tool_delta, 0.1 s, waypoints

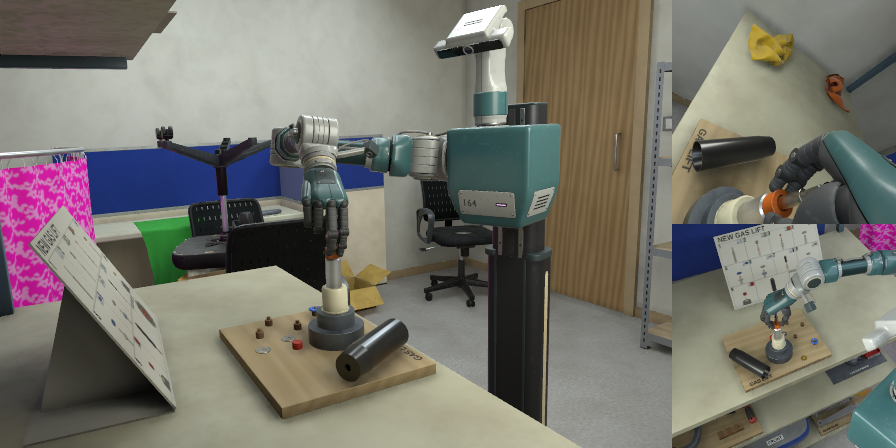R -13 196 881, -5 100 -4, 18 -3 -98, 17, tips 16 30 124, 24 61 125, 5 63 124, -10 43 56, -22 41 51. Camera 384, -1 17 98, 100 5 0

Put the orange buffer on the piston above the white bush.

R500500499500500500485t501515496i499493498m501493497r500500500l501499501
